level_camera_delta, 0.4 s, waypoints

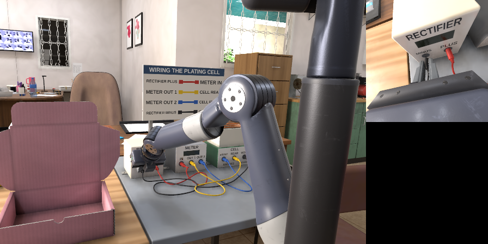R -139 347 935, -31 66 68, 91 1 41, 12. Base. Camera 396, 1 18 98, 100 -3 0

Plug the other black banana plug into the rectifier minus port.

R494498512502501502489 B500500500
